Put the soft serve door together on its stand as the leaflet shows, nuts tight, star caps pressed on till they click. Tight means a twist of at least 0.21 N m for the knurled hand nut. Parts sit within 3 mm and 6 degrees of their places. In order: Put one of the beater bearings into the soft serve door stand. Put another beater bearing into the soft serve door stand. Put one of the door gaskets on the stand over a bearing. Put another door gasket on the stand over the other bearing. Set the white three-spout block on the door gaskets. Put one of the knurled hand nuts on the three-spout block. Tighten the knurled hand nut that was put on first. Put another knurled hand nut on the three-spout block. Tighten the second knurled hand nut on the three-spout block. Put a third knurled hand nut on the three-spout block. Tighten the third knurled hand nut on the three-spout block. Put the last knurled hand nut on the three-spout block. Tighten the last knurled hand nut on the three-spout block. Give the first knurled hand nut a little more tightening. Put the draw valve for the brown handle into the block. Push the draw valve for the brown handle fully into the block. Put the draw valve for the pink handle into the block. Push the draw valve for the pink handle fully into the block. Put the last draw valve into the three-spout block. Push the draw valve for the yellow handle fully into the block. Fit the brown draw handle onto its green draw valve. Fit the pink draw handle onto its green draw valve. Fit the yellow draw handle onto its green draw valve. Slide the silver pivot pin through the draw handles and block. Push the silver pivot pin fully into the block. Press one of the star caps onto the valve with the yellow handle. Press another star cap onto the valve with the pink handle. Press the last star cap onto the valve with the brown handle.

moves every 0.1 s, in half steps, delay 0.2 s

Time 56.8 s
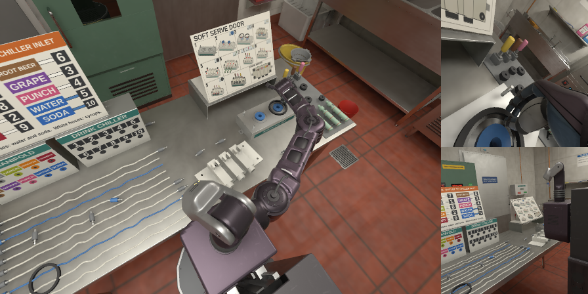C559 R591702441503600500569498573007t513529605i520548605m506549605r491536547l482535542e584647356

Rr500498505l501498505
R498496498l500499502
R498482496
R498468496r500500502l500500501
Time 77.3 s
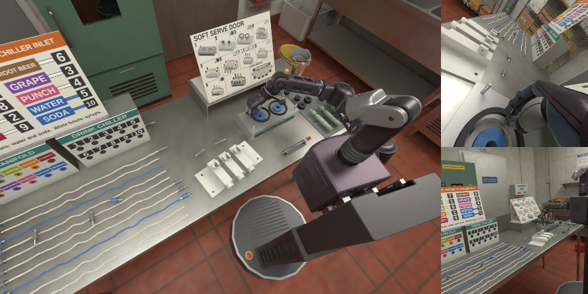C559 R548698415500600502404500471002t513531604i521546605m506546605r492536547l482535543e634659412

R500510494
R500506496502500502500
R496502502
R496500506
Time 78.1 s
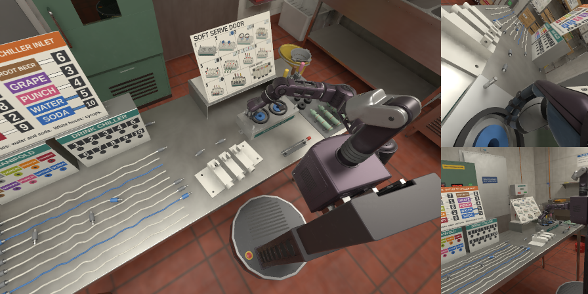C559 R548701416496599511404500471002t513531604i521546605m506546605r492536547l482535543e636661411

R498502500492500497500t500504499i499498500m499498500
R498500498t500499500i500501500m500501500
Rt500497500i501503500m500503499
Rt500495500i501506500m501505499
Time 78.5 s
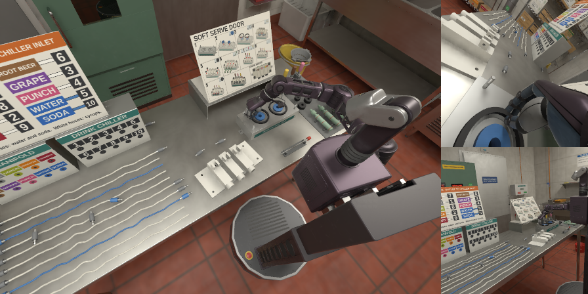C559 R548702416498600502404499471003t513531605i520546606m506547606r492536547l482535543e635662411

Rt500494499i500507499m500507499r500500501l500500501
Rt500496500i499505500m499505500r500498505l501498504
Rt500499500r500499504l500499503
R500498498
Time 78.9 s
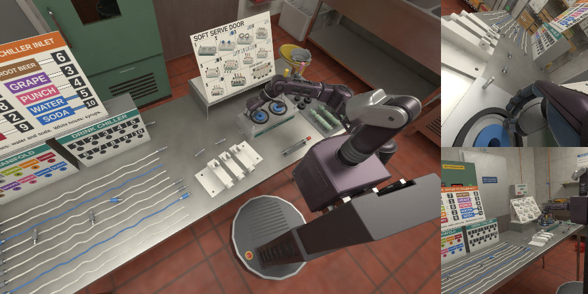C559 R547702416498600502404499471013t513526605i521551605m507551605r492536547l482535543e634662411

R500484498r500500502l501499502
R500468498l501499503
R498462498
R498466498r500500502e502478504
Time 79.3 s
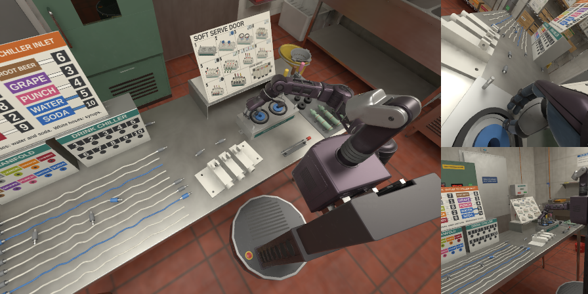C559 R548701416498600502404499471016t513525605i520554606m505554605r492535552l482533546e635661411

R498478496l500500501e498480504
Rr500500502l500500501
hold
hold
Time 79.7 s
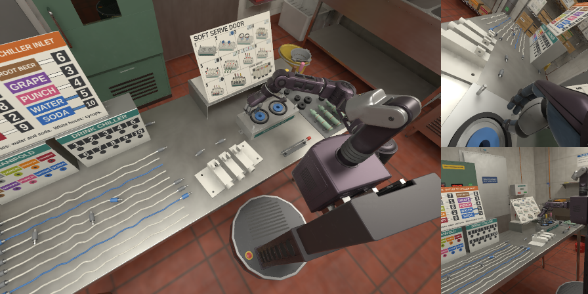C559 R547695416498600503404499471017t513525605i520554606m505554605r492534554l482533549e634657412

hold
Rt500496501i500505501m500502501r500499501
Rt499486502i500516502m500511502r500498510l500499503
Rt500473501i499525501m499521503r498510535l500501522
Rt500469498i498529498m498526501r497537546l498520539
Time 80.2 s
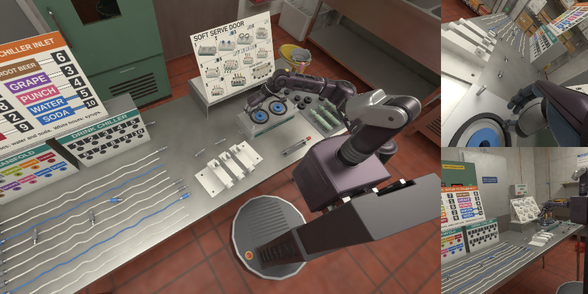C559 R548695416499600503404499471020t513523605i520556606m505555606r492534556l482533550e634657412

Rt500477497m498525499r497552536l494550534
Ri498511497m499517497r499544515l492554515
Rr501526500l496537498
Rt500498499r501512498l499514495
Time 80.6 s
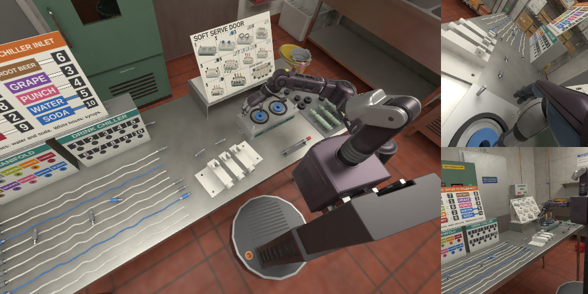C559 R548695416499600502404499471080t512493604i518587605m504584607r489572604l479562592e634657412

R498496498t500508501i500495501m500495500r500497499l501488503
R498480496t500516501i500489500m500488500r500489500l501493503
R495464488500498500500t500515501m500488500l501494503
R483464459500494500500t500512500i500494499m500488500r500489500l500495501
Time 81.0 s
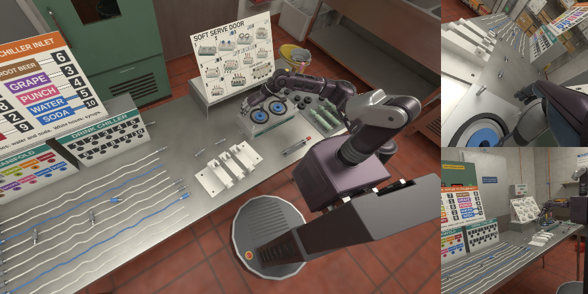C559 R547694416499600502404499471079t512494604i517583606m504587605r490585602l476579590e634657412

R470474428500488500500t500505500i500493499m500490500r500496500
R460490405500484498500t500504500i500495500m500495500r500496500l500494501
R456504397498482498500m500496500r500496500
R453510393498480498500t500503500m500499500
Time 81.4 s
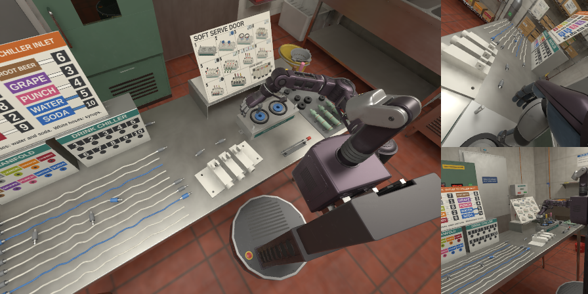C559 R544688407498600502406499466052t512508604i517573605m504572605r490573603l477572592e632654413

R455512391498480500500t500508500i500497500m500498500
R455512389498480500500t500503500i500498500
R455512391498480498500t500498500e428502484
R455512393500480498500e426498480
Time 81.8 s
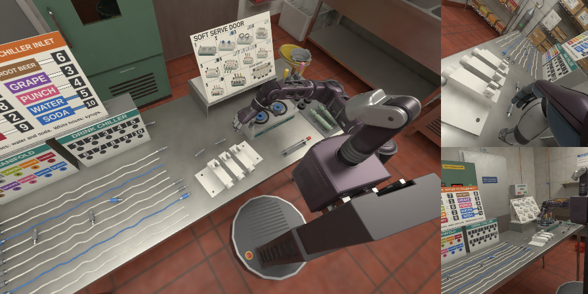C559 R535690385499600501411500454044t512513605i517569605m504570605r490570603l477571592e620655412

R455512393500482500500
R458512397498482500500e426494472
R463516411498484500500e432484471
R475524440500490500500e456494479
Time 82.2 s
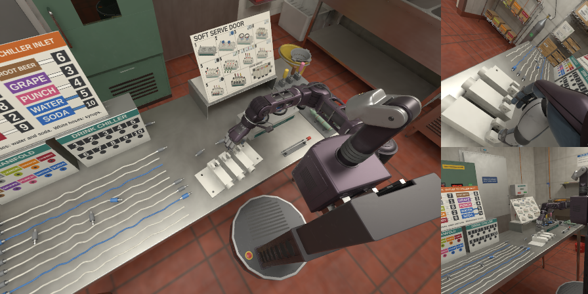C559 R526693364500600501418500442047t512510605i517569605m504569605r490569603l477571592e605656407

R490530471500496500500e479508488
R499522492
hold
R500502500
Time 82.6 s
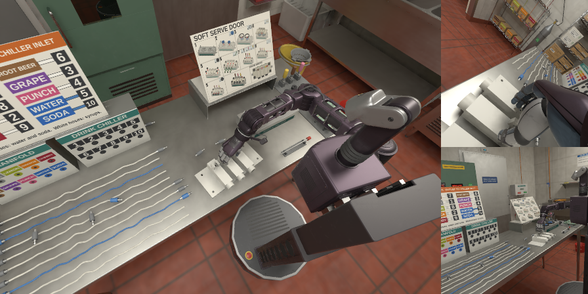C559 R521698354501600500422501437047t512510605i517569605m504569605r490569603l477571592e595655403

hold
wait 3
R502498500
hold
hold
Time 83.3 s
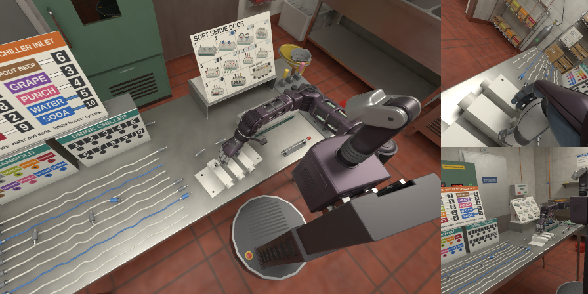C559 R521698354500600500422500437047t512510605i517569605m504569605r490569603l477571592e595655403

hold
R500516498500498500500
R498532498
R498542500
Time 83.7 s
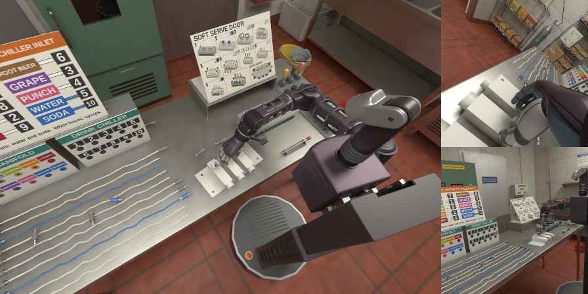C559 R522698354500600500422500437047t512510605i517569605m504569605r490569603l477571592e596655403

R498542500
R500538498
R500530498e504530494
R500518498
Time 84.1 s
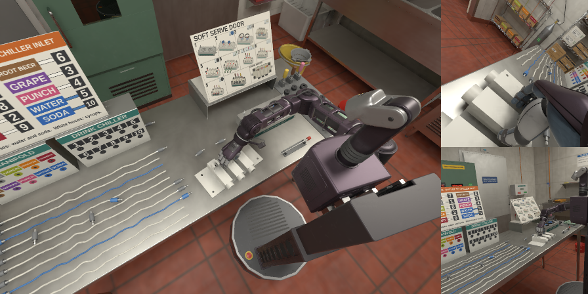C559 R521706354500600500423500437047t512510605i517569605m504569605r490569603l477571592e596660402

hold
Rt500512500i500488500m500488500r500488500l500488500
hold
R500508500t500511500i500489500m500488500r500489499l500489500
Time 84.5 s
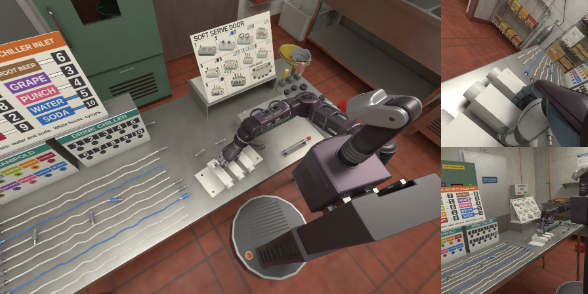C559 R521708354499600499423499437047t512510605i517569605m504569605r490569603l477571592e597664402

Rt501506499i500498499m500501499r500498499l500498500
Rt502521495i500493498m500499499r500496499
Rt503533489i500486496m500495498
R502502500500500500500t503534488i500483496m500493498r500495499
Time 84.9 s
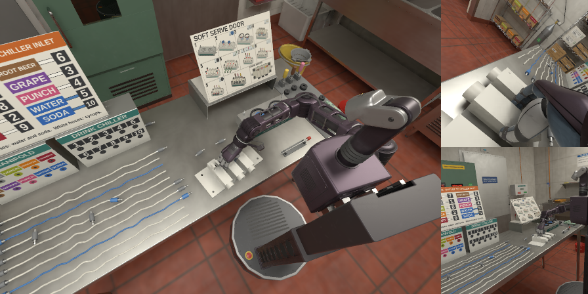C559 R521709354500600500423500436036t512514605i517562606m504562605r489562603l477559592e596664401

R500502500t503534487i500480494m500489497r501494498l500498500
hold
hold
R500486500r500495499l501498499
R500468500
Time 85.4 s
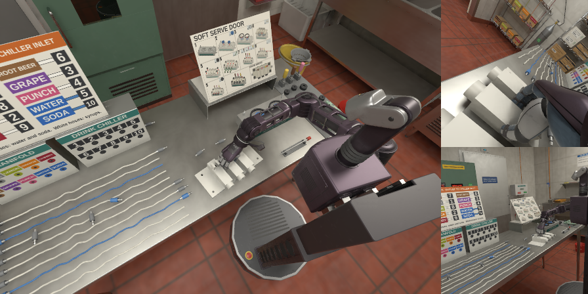C559 R521709354499600500423499436034t513516604i518563605m503563605r490563602l476560592e597664402

R500440500
R502418500
R509396507
R516392519e514412519
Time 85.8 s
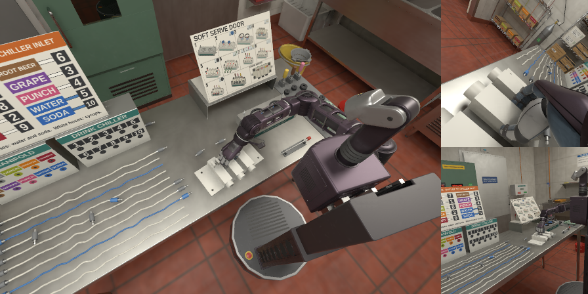C559 R521704354500600500423500436034t513516605i518562605m503563605r490563602l477558591e596661402

R529402540500502500500
R543420561500504500500
R556448578500504500500
R561468587500504500500
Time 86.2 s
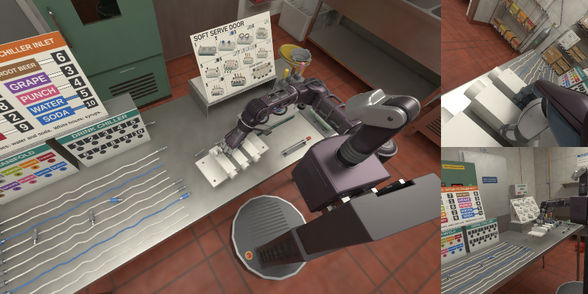C559 R524685358500600500423500437034t514516605i518562605m503563605r490562602l477558591e599647406

R563486591500504500500
R563494591500506500500
R563498591
R563498589500504500500t501534487i499480495l499500500e581476510
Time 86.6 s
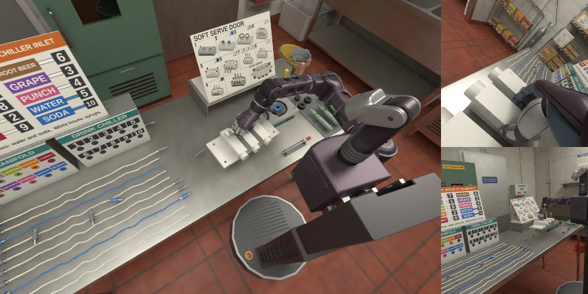C559 R536678375499600500421499439034t514516605i518562605m503563605r490562602l477558591e615646411

R561498589500504498500
R561496591502506500500
R563498591500506500500
R563496591500506500500e556494498
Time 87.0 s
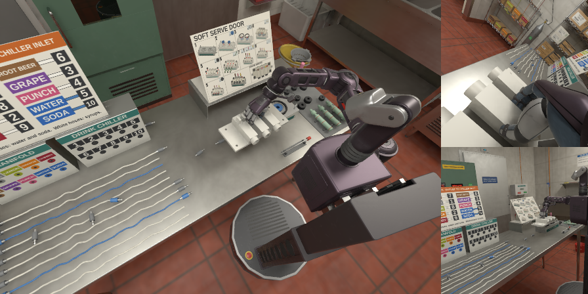C559 R549679394499600499419499442034t514516605i518563605m503563605r489562602l477559591e632644413

R561496589
R559496584502504498500
R552498574502504498500
R541502559502504500500
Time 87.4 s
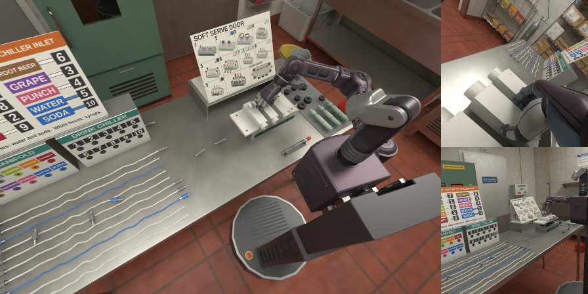C559 R562679413499600499417498444034t513516604i518563606m503563605r489562602l476559591e643645412

R523510534
R509514513
R500510500
R498502496
